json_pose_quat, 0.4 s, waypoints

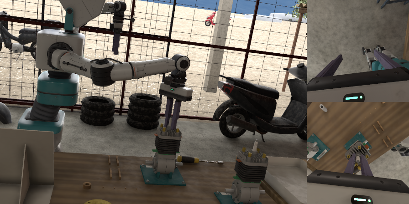R 520 -459 227, 0 0 -100, -66 75 0, 21. L 324 299 416, 0 0 -100, 0 -100 0, 128. Base. Camera 165 -1718 638, 20 95 -24, 97 -18 14
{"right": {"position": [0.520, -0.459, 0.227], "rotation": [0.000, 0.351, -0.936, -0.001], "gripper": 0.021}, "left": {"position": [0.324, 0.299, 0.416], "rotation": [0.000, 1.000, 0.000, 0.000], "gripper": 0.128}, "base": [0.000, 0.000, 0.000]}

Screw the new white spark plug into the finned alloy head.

{"right": {"position": [0.519, -0.459, 0.227], "rotation": [0.000, 0.119, -0.993, 0.000], "gripper": 0.000}, "left": {"position": [0.323, 0.300, 0.417]}}
